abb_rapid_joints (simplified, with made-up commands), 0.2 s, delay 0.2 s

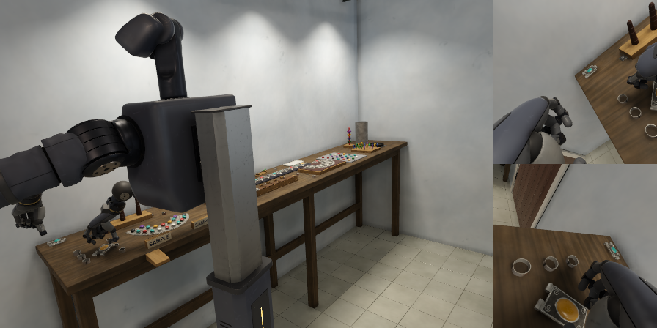R joints 38 17 -66 99 20 -69 37, 490 39 23, 0 0 -100, 85 53 0, 30, tips 16 16 107, 16 78 108, 7 43 74, -10 40 66, -22 39 59. L joints 58 67 -71 128 45 -65 55, 471 230 152, 0 0 -100, -98 20 0, 29, tips 16 -17 107, 17 -77 108, 6 -44 74, -10 -40 66, -22 -39 59. Torso joints 780. Base. Camera -605 595 521, 58 -79 -22, -81 -58 -9
T_ROB_R: MoveAbsJ [38.1,17.4,-65.7,99.2,20.2,-69.0,37.1], v10, fine, tool0;
T_ROB_R: g_MoveTo 30.3;
T_ROB_R: Set_thumb [16.4,15.5,107.0];
T_ROB_R: Set_index [16.1,78.4,107.6];
T_ROB_R: Set_middle [6.5,43.3,73.9];
T_ROB_R: Set_ring [-10.0,40.0,66.2];
T_ROB_R: Set_little [-21.6,39.4,59.4];
T_ROB_L: MoveAbsJ [57.5,67.2,-70.7,128.3,44.5,-65.1,54.5], v10, fine, tool0;
T_ROB_L: g_MoveTo 28.5;
T_ROB_L: Set_thumb [16.0,-16.8,106.6];
T_ROB_L: Set_index [16.6,-76.9,107.6];
T_ROB_L: Set_middle [6.2,-43.7,74.0];
T_ROB_L: Set_ring [-10.0,-40.1,66.0];
T_ROB_L: Set_little [-21.5,-39.4,59.1];
Set_torso [780.2];
Set_base [0.0,0.0,0.0];

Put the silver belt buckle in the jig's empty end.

T_ROB_R: MoveAbsJ [36.1,16.9,-66.5,96.2,17.6,-65.8,37.7], v60, fine, tool0;
T_ROB_R: Set_thumb [16.2,15.9,106.3];
T_ROB_R: Set_index [15.9,77.9,107.6];
T_ROB_R: Set_middle [6.5,43.3,74.0];
T_ROB_R: Set_little [-21.4,39.4,59.5];
T_ROB_L: g_MoveTo 28.2;
T_ROB_L: Set_thumb [15.7,-16.8,106.6];
T_ROB_L: Set_index [16.5,-76.2,107.6];
T_ROB_L: Set_middle [6.2,-43.6,73.3];
T_ROB_L: Set_ring [-10.0,-40.1,65.8];
T_ROB_L: Set_little [-20.9,-39.5,58.6];
